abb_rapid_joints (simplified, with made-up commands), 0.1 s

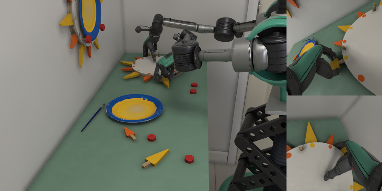R joints 79 18 -48 46 29 -84 55, 714 -246 34, -15 11 -98, 77 -61 -19, 96, tips 15 -12 123, 24 106 124, 6 106 125, -10 40 66, -22 39 60. L joints 89 1 -91 76 46 -104 117, 542 -55 22, 0 0 -100, -72 -69 0, 32, tips 13 -23 124, 24 -70 125, 6 -69 126, -11 -43 56, -22 -42 51. Torso joints 192. Base. Camera 19 1131 603, 42 -78 -46, -89 -46 -3
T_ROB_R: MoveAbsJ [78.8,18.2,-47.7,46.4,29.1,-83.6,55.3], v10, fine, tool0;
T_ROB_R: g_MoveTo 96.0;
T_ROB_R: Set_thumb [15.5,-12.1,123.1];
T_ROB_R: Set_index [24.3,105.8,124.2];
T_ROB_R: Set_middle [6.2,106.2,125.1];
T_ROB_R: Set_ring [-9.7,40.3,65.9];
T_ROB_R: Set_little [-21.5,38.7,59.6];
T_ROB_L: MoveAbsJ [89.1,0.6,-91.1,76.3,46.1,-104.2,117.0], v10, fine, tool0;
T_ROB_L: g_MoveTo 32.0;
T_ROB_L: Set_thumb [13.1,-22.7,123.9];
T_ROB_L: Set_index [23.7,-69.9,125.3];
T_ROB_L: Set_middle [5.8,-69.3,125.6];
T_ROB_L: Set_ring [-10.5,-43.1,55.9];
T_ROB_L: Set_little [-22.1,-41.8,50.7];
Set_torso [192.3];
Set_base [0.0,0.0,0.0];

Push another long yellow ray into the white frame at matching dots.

T_ROB_R: MoveAbsJ [78.7,18.3,-47.7,46.7,29.1,-83.7,55.5], v20, fine, tool0;
T_ROB_R: Set_thumb [15.5,-12.2,123.5];
T_ROB_R: Set_index [24.2,105.6,124.8];
T_ROB_R: Set_middle [6.2,106.4,125.1];
T_ROB_R: Set_ring [-9.8,40.3,66.0];
T_ROB_R: Set_little [-21.1,38.8,59.0];
T_ROB_L: MoveAbsJ [89.1,0.2,-91.1,75.9,46.0,-103.8,116.9], v20, fine, tool0;
T_ROB_L: g_MoveTo 17.4;
T_ROB_L: Set_thumb [16.2,-41.7,118.9];
T_ROB_L: Set_index [22.8,-60.2,123.1];
T_ROB_L: Set_middle [5.8,-59.5,122.0];
T_ROB_L: Set_ring [-10.8,-43.4,55.8];
T_ROB_L: Set_little [-21.7,-41.8,50.7];
